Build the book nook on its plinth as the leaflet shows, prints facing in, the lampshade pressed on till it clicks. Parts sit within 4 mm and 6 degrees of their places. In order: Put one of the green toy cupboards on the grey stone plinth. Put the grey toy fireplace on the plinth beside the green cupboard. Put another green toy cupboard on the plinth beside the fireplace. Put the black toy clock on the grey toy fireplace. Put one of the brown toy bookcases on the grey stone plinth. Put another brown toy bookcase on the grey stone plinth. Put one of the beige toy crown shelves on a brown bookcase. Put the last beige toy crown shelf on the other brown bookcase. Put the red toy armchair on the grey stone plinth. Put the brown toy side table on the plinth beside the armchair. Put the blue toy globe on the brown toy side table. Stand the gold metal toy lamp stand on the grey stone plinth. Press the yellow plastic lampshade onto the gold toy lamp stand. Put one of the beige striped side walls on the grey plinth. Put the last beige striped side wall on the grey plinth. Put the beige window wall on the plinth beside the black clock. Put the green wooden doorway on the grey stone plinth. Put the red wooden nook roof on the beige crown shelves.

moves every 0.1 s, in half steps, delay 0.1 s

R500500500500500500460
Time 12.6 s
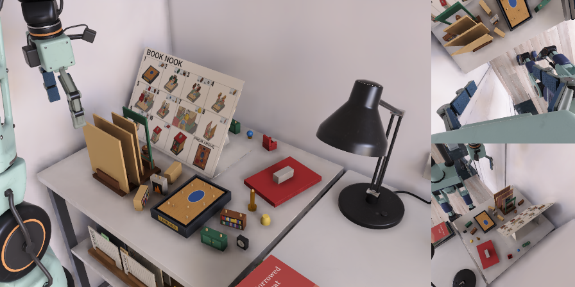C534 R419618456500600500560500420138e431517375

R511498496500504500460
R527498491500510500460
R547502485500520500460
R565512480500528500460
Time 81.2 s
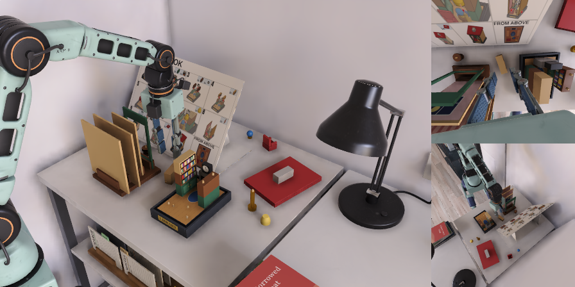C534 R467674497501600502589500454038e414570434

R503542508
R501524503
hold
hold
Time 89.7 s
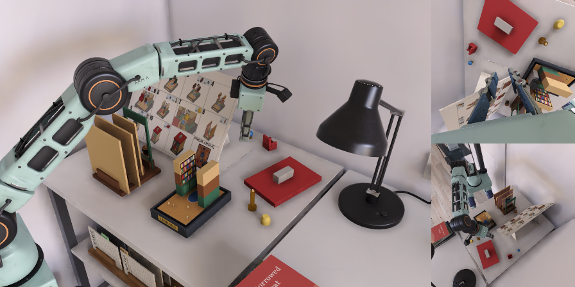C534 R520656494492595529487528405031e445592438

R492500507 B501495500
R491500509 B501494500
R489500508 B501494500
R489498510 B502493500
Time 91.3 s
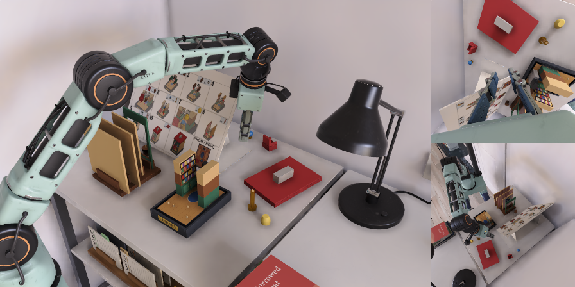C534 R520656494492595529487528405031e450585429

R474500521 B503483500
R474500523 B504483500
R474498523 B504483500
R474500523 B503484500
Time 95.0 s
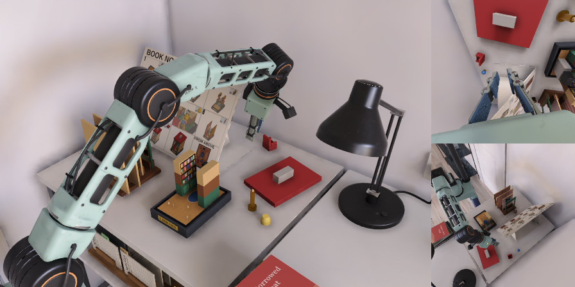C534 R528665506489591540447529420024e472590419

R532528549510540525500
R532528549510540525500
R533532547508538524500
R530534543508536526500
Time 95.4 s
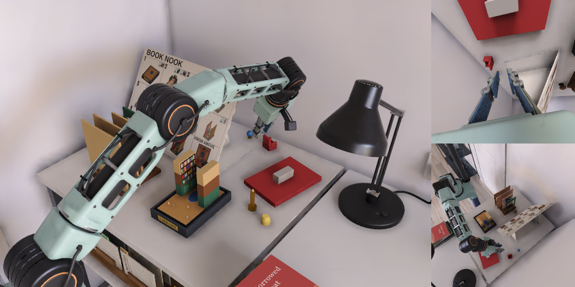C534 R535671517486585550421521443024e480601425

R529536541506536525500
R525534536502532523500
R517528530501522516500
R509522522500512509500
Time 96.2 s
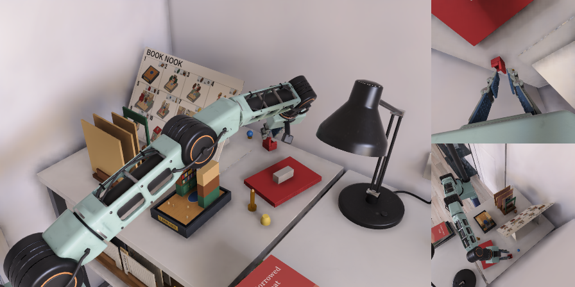C534 R542682529484580558404502472024e487622431

hold
hold
R499508506
R497518512498500499500
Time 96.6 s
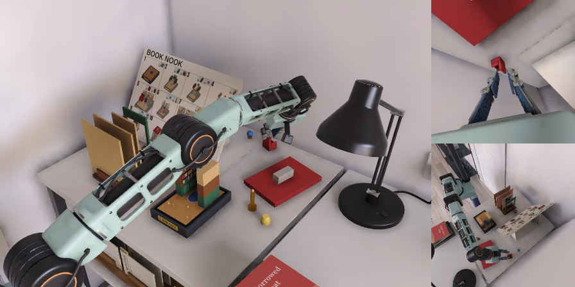C534 R542682529484580558404502471024e487621431

R497526516
R497524516
R498518513
R497512510
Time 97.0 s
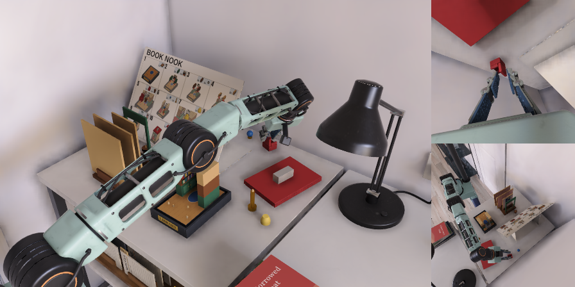C534 R542686532484581557404502471024e487626434

hold
hold
R500500500
hold
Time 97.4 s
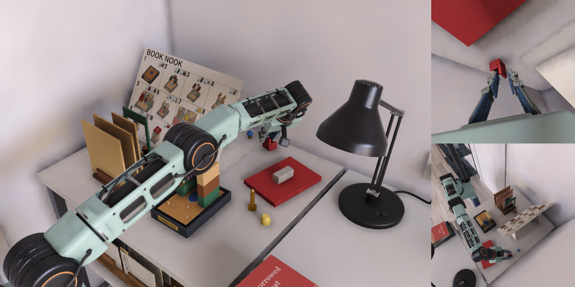C534 R541688534485581557404502471024e487628434

R500500500500500500476
hold
hold
hold
hold
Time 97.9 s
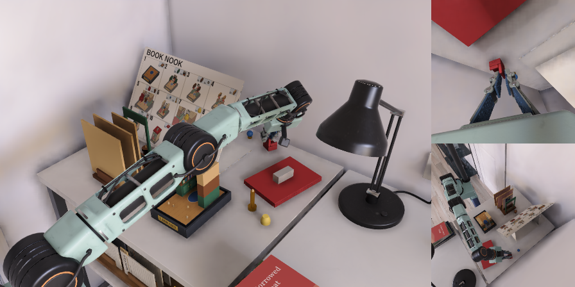C534 R541688534485580557404502471008e487628434

hold
R501498498
R503488490
R503472479500496500500
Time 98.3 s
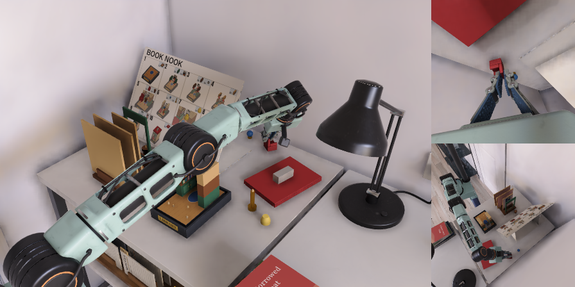C534 R541688534485581557404502471007e487628434

R497458461495482493500
R487450443488468483500
R477446431484456481500
R473444423481448480500
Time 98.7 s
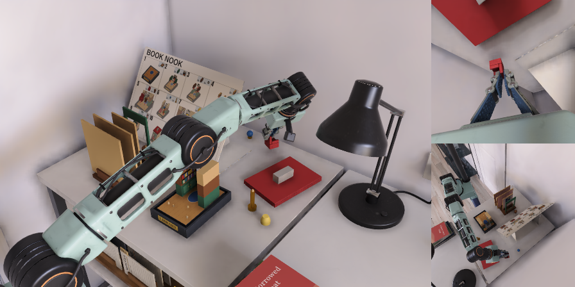C534 R541680526483583552409506460007e486620431

R471450417480444482500
R463448411481440484500
R461452406481438489500
R460458403481436493500
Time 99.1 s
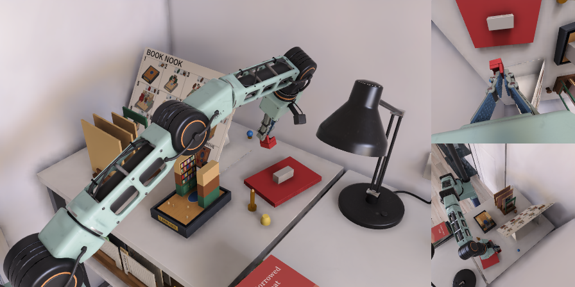C534 R534668508478592533434511426007e483610428

R460466399482434496500
R459474396483434498500
R457486391483432503500
R457498391483432507500
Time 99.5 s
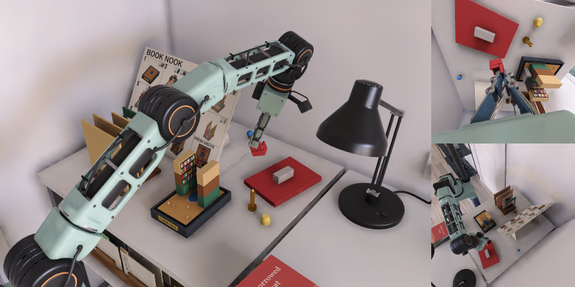C534 R526660486472596509476502403007e478599424

R459514392485432513500
R460524394486434515500
R462536400487436518500
R464542405490438522500
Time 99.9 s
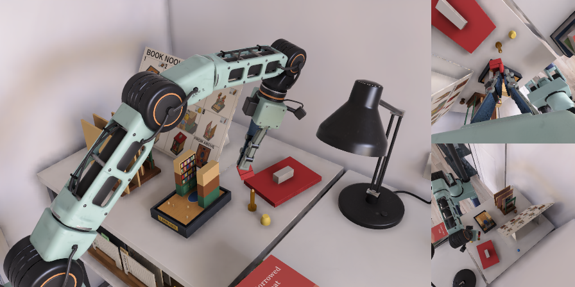C534 R517662463466593485524493403007e474590418

R466550413491442524500
R468554423491446524500
R473556436493454523500
R480554450494464522500
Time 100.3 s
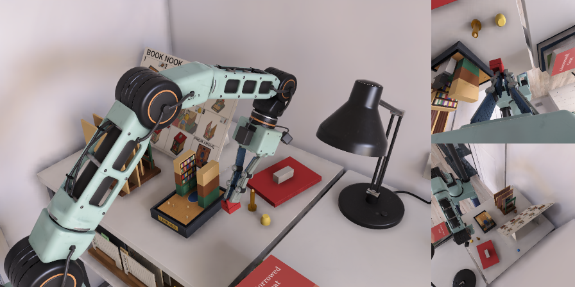C534 R510672445463585463564495423007e473587415

R489544472497480512500
R494534488
R498516495500500500500
hold
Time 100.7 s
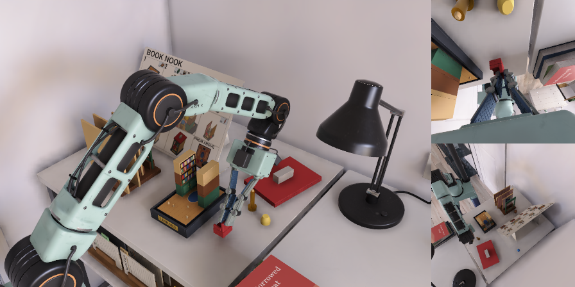C534 R507682437462580454576500435007e474589416

R500500500
hold
R500502500
R500508500
R499514502
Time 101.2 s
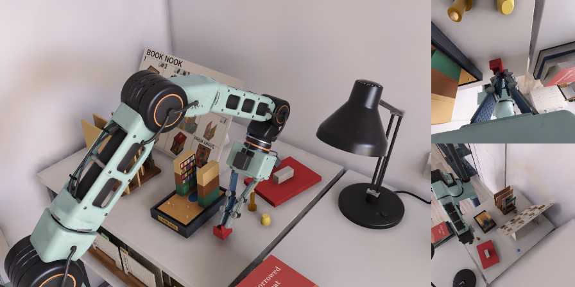C534 R507683437461580455576500435007e475589416

R499514502
R500512500
R500510500
R500510500
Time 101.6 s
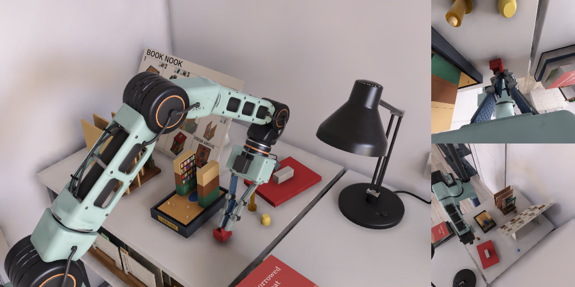C534 R507686437461580454576500435007e475591417

R500510500
R500508500
R500504500
hold
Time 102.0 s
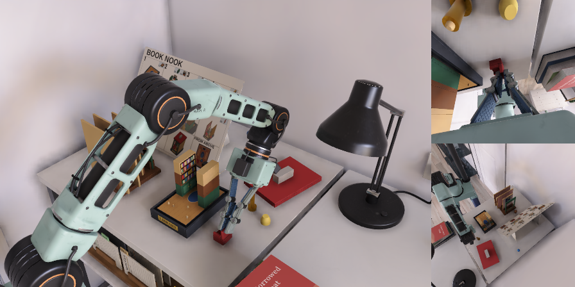C534 R507688437461580454576500435007e476591417

hold
R500502500500500500540
R500502500500500500540
R500502500501500498540
R500500500501500498539
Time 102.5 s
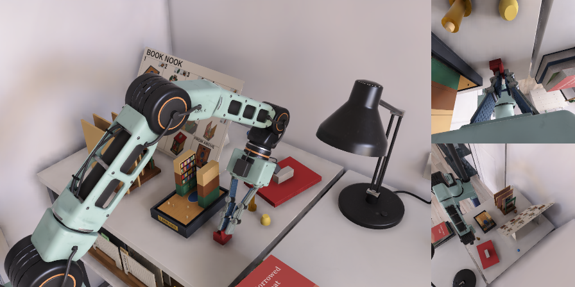C534 R507688437461580454576500435014e476592417

R500498500
hold
hold
hold
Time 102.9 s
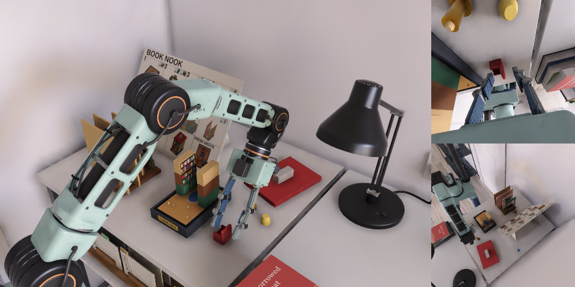C534 R507688437462580455576500435053e476591417

R500490500
R500470500
R504456506500508496500
R510454516499520484500
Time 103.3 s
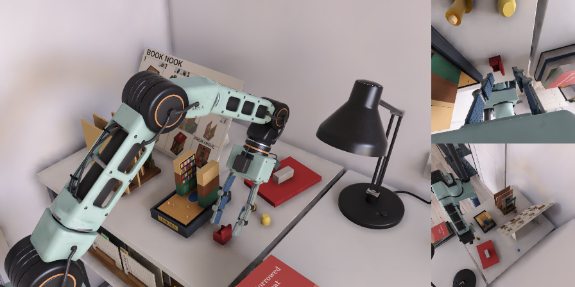C534 R507684437462581455576499434053e475590416

R513458524497532474500
R513460528497538470500
R514458527498542468500
R509456522499544469500
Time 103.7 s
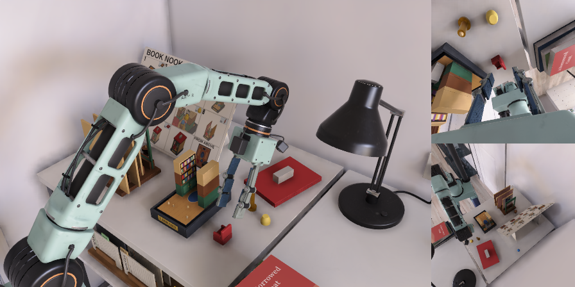C534 R510674443468587462556485418053e470585415

R503452517500546471500
R497450510502546472500
R492454498504548473500
R483462481504550473500
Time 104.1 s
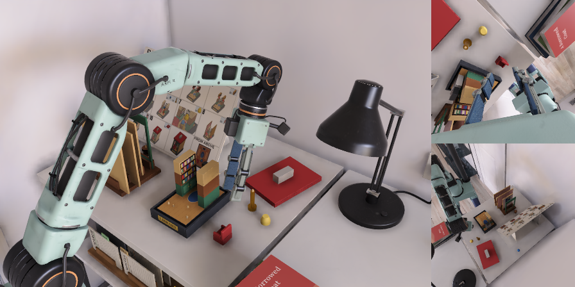C534 R510664446477593473520477405053e462578411

R478484472506552474500
R475514468508554475500
R482538473509556476500
R488550483510556478500
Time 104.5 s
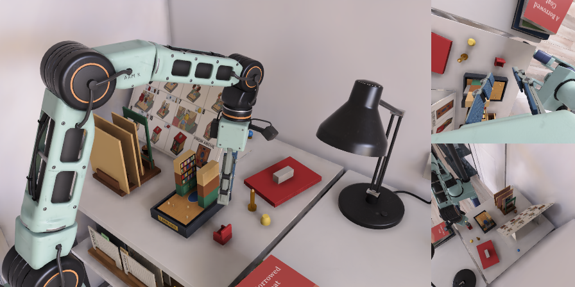C534 R506663440487598485477482404053e449569401

R494556488514554480500
R496560494515554483500
R497552496512542488500
R498546499506520492500
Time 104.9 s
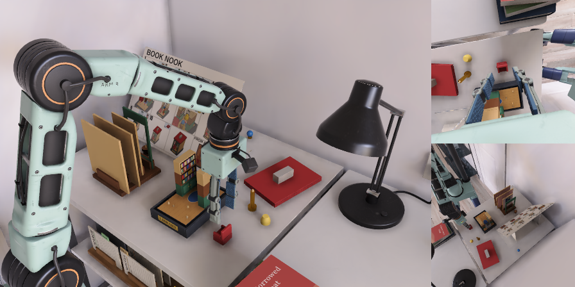C534 R504676438498600498439497421053e443565394

R501530498502504496500
R500514500
hold
hold
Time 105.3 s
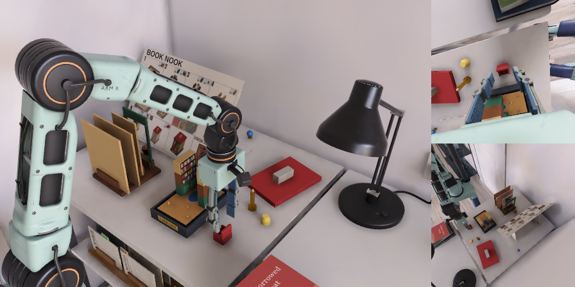C534 R504681437500600500435500424053e443565394

R500516500
R500534500
R500548500
R500552500
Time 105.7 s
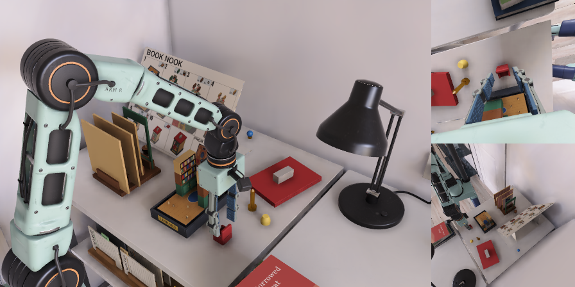C534 R504686437500600500435500424053e444566396

R500542500
R500528500
R500514500
hold
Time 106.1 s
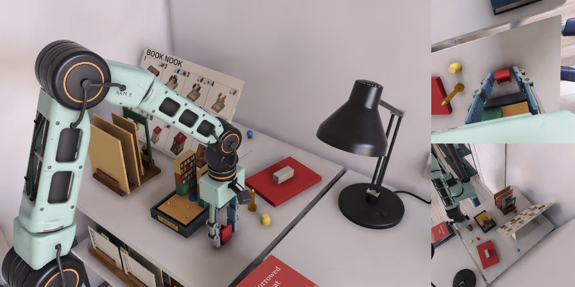C534 R504694437500600500435500424053e448568399

hold
hold
R500500500500500500460
R500500500500500500460
R500500500500500500460
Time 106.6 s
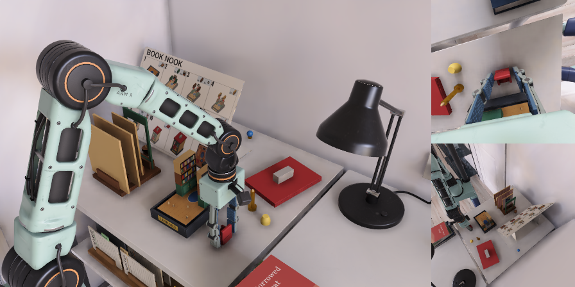C534 R504694437500600500435500424052e448568400

R500500500500500500460
R500500500500500500490
R500500500500500500490
R500492500500500500490
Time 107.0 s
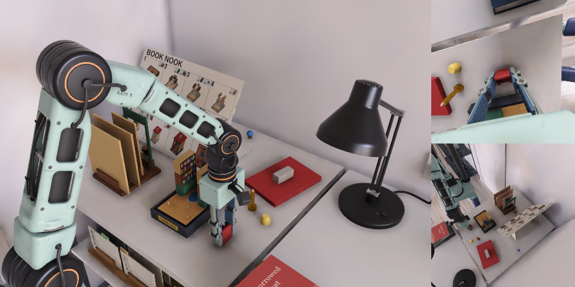C534 R504694437500600500435500424035e448568400

R500476500
R501458503500488500500
R502444505500470500500
R496430505499452502500
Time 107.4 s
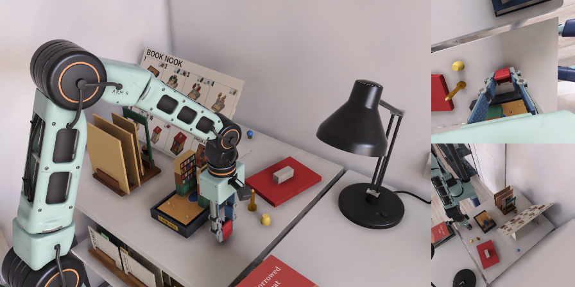C534 R504689438500600500438500421035e446567398

R480420504499440502500
R457426502500436500500
R432442498500434500500
R413466501500432500500
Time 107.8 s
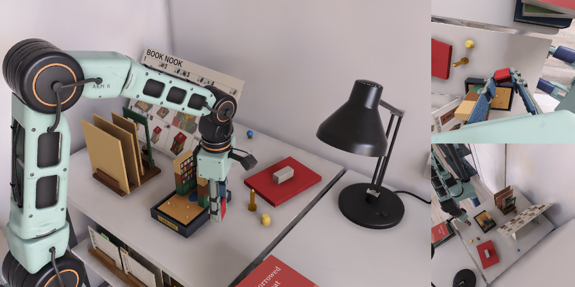C534 R500673438500600500475500403035e439564389

R409486510499434502500
R412502526499432502500
R427518547499432502500
R443530564499434502500
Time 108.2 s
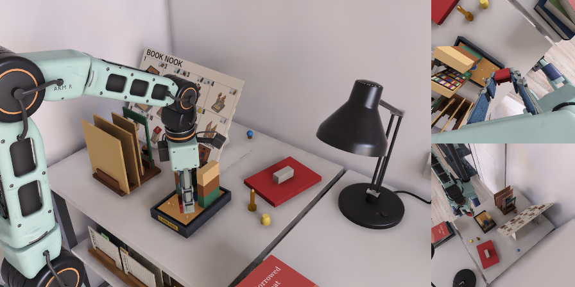C534 R481669441501600500526500404035e429561380

R458538578500434500500
R475538575502442501500
R488536563502454501500
R494532546502468501500
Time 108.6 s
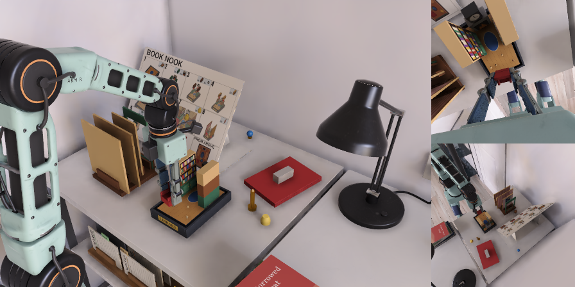C534 R471676456501600499568499427035e433563390

R497526525
R499518511
R501508503
hold
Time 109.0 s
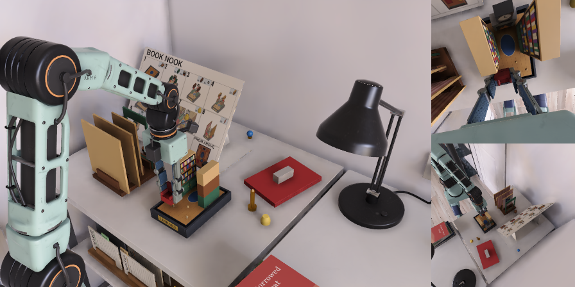C534 R471682463500600500578500437035e437565397

hold
hold
R500506500
R500512500
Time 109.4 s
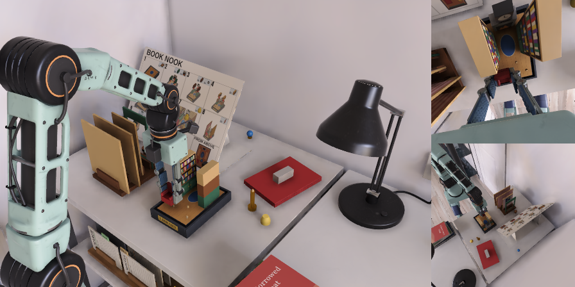C534 R471682463500600500577500437035e437565397

R500514500
R500510500
R500508500
R500508500
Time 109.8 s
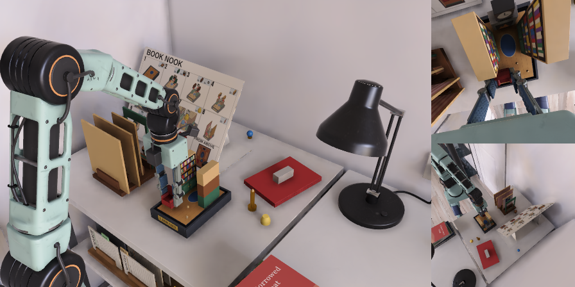C534 R471685463500600500577500437035e437565398

R500510500
R500508500
R500504500
hold
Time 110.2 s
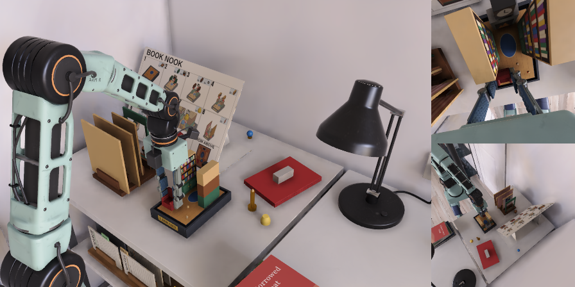C534 R471687463500600500577500437035e438566399

hold
R500502500500500500510
hold
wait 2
R500490500
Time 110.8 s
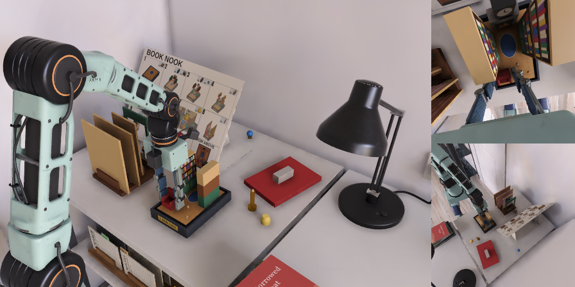C534 R471687463500600500577500437045e438566399

R500472500
R500448500
R498430499
R493416505499506502500
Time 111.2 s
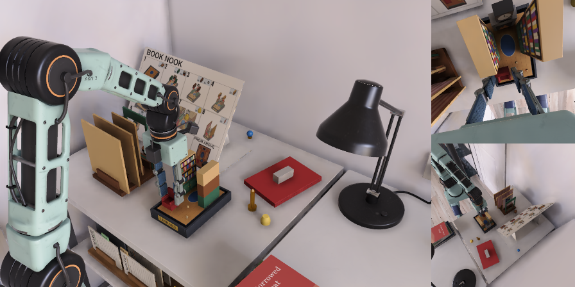C534 R471681463500600500577500437045e436565396

R483408516497516505500
R481410540496522509500
R485424564497524512500
R495446584495524511500
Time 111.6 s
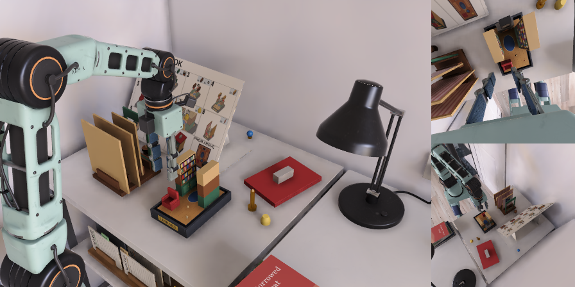C534 R468662466497600499571502430045e434563392

R502466597495524511500
R507486605494524513500
R508498608495524511500
R505508609495524511500
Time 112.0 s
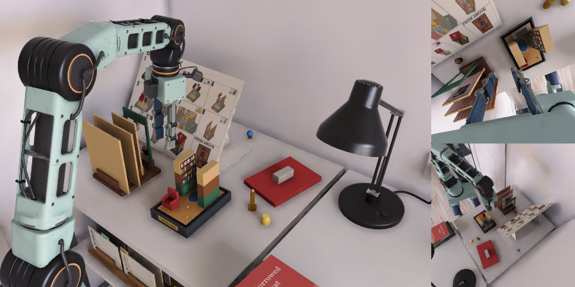C534 R468653486489599496557504418045e441570409

R500516606495522511500
R494526606495522511500
R482536602495524511500
R469550592493524510500
